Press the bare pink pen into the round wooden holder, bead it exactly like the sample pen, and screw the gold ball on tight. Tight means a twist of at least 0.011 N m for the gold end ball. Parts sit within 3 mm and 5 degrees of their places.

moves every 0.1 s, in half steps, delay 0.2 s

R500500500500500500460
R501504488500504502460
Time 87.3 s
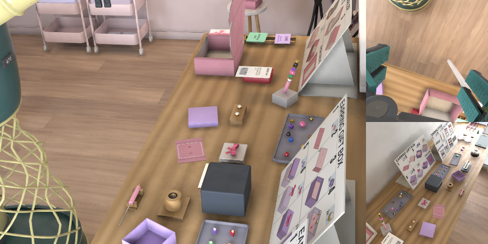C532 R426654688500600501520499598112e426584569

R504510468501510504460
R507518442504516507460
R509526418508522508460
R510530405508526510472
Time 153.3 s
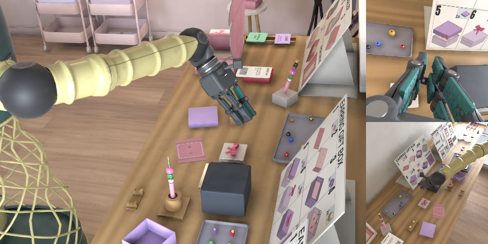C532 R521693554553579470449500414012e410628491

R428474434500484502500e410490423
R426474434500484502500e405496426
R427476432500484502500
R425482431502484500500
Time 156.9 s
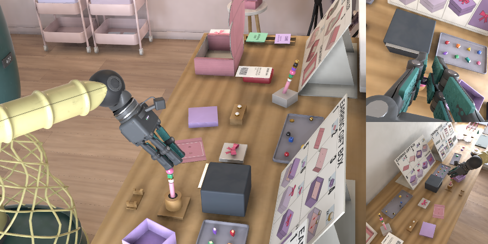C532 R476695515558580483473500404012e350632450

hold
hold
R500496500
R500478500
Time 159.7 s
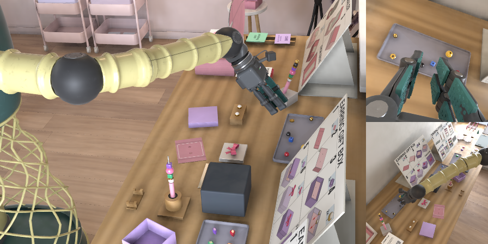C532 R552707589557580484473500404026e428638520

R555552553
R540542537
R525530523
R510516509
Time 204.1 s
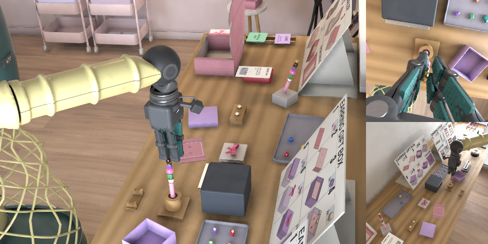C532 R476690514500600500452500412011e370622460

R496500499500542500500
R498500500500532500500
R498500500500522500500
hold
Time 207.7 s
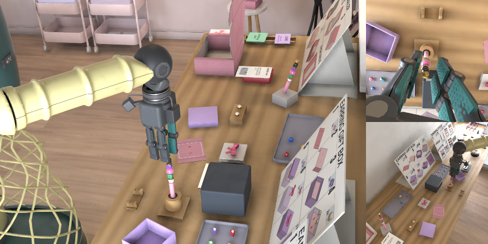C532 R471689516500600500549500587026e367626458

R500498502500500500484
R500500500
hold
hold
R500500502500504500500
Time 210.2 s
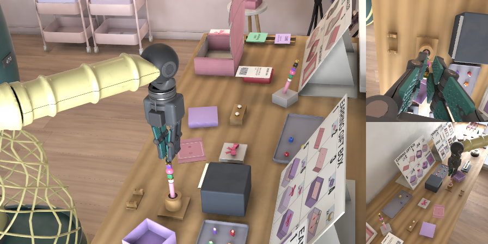C532 R475690517500600500588500452012e370624460

R502498499498552500500
R502498499498552500500
R502498499500550498500
R502498499500550498500
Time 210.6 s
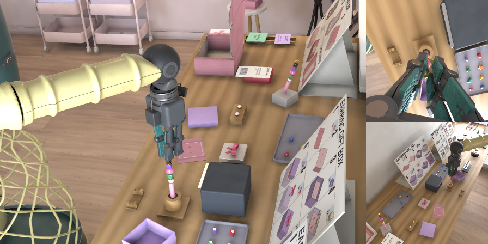C532 R475690517500600500558500418012e371623460

R500498498500552500500e500500500
R500498498500552500500
R500498498500552500500
R501498496500552500500
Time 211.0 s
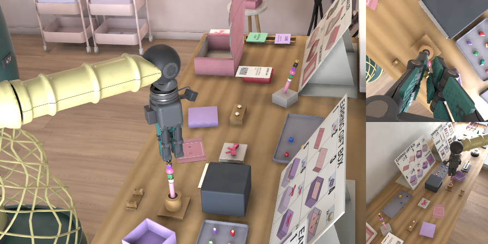C532 R476690516500600500526500403012e371623460

R500498498500552500500
R499498498500552500500e497504497
R499498498500550500500
R499500498498550500500
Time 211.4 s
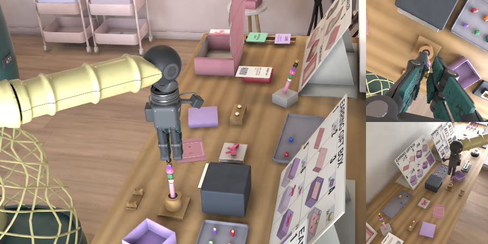C532 R476690515500600500486500401012e370622460

R499500498498552500500
R497500497500552500500
R497500497500548500500
R497500497500542500500
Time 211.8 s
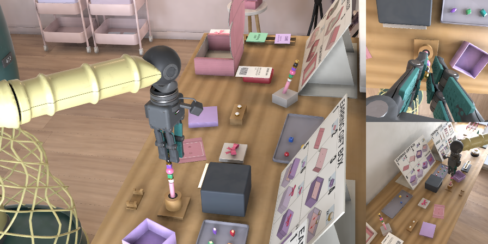C532 R476690514500600500448500414012e370622460

R498498500500532500500
R498498500500522500500
R500498502500512500500
R500498502
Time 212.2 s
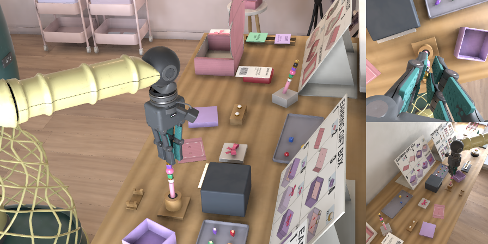C532 R475690513500600500424500435012e369621460

hold
hold
R500498502500500500515
hold
hold
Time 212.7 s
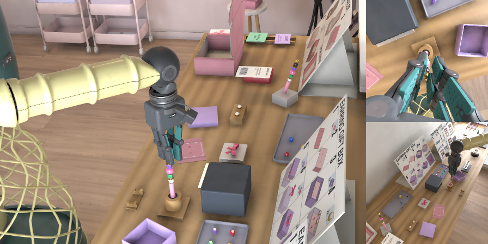C532 R475690513500600500421500439012e369620460

hold
R500500500500494500500
R501498502500474500500e499510498
R503498505500452500500
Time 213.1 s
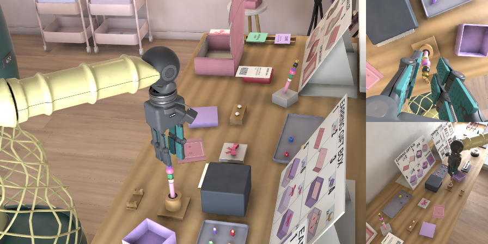C532 R475690513500600500421500439027e369620460

R502500507500432500500
R504498509500414500500
R502498509500404500500
R502500509500400500500e504508501
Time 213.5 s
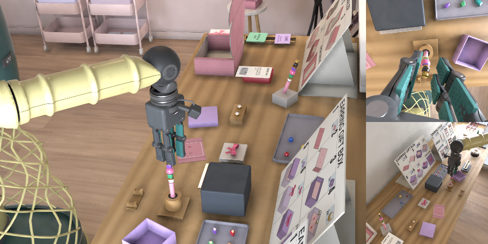C532 R475690514500600500446500416027e370622460

R499500510500398500500e506510501
R498500510500398500500e504506501
R496498509500398500500e499508498
R494498509500398500500e499510498
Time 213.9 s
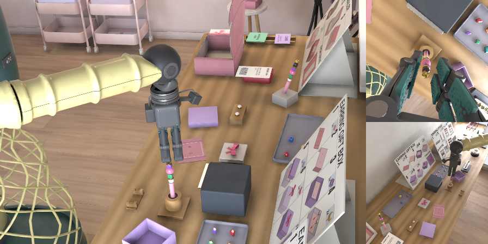C532 R476690516500600500528500404027e371623460

R492500506500400500500e497508497
R493500504500400502500
R493498504500398502500
R491498504500398500500
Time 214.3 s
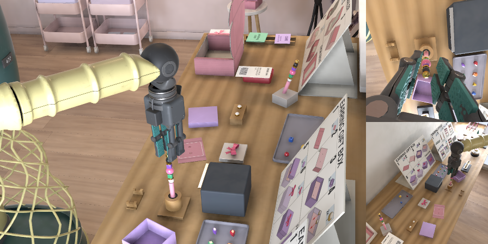C532 R475690517500600500583500444027e370625460

R491498502500398500500e491512494
R492500498500398500500
R493502496500402502500
R493500496500406502500
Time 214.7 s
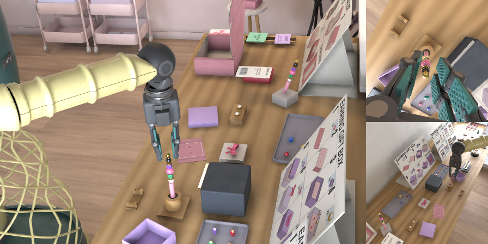C532 R473689518500600500598500519027e369626459

R495498497500420500500
R497498497500440500500
R498500500500462500500
hold
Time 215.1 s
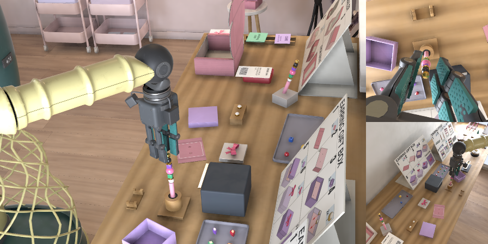C532 R471689517500600500563500578027e367626458

hold
R500498500500500500484
hold
hold
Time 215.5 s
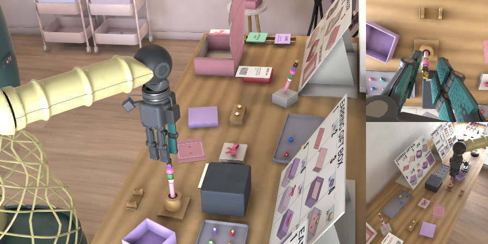C532 R471690516500600500549500587027e367626458

hold
hold
R500500502500506500500
R501502504500516500500e502504500
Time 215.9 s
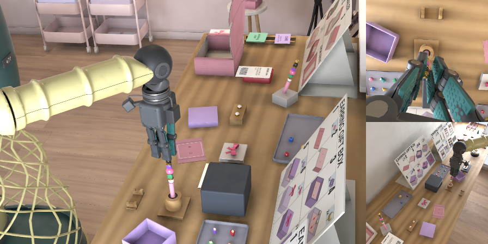C532 R471689516500600500549500587012e367626458

R501502504500528500500
R501502502500538500500
R503500505500546500500
R503500505500550500500e504504501
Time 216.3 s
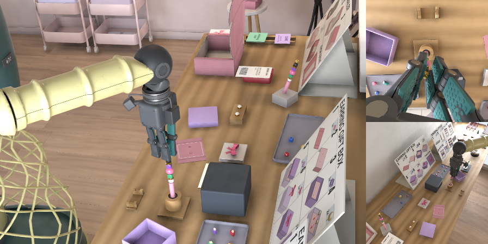C532 R471690517500600500559500581012e367627458

R503500505500550500500
R503500503500552500500
R503500503498552500500
R505500503500552500500
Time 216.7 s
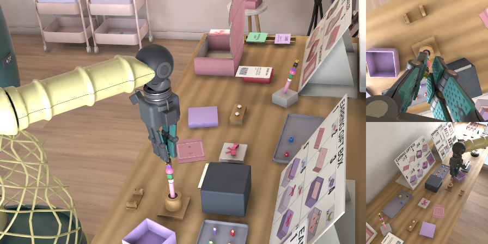C532 R472690517500600500587500549012e368626459

R503498503500552500500
R504498501500552500500
R504498501500550500500e500502500
R504498501500550500500
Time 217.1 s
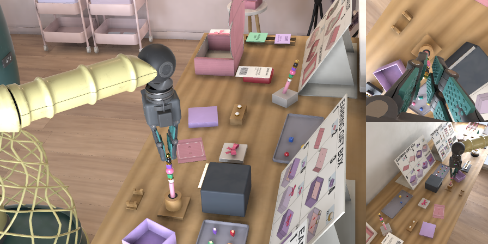C532 R473690518500600500599500516012e369625459

R504500501500552500500
R504498501500552498500
R504498501499552498500
R504498499498552500500
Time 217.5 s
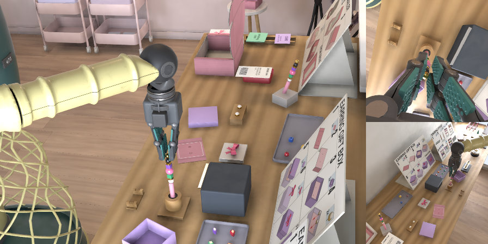C532 R474690518500600500597500476012e370625460

R504500499500552500500e502502500
R504500499500552500500
R502500499500550500500
R502500499500550500500
